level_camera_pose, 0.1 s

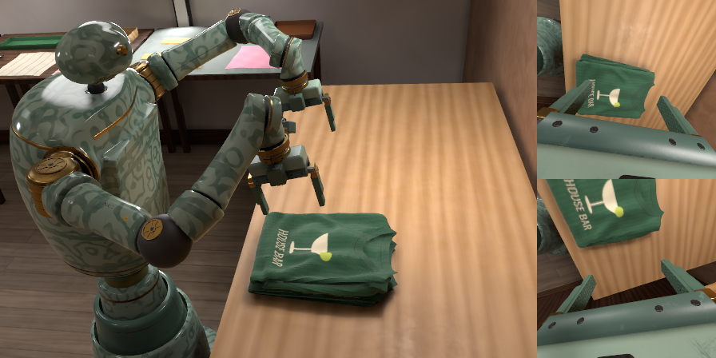R -16 682 916, 21 98 -3, 97 -21 -15, 110. L 36 683 1218, 20 98 -4, 97 -21 -16, 110. Base. Camera 993, -5 56 83, 100 10 0
R496671479521598497597479485110 L509671554520598496597479484110 B500500500

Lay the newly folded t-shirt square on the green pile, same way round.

done
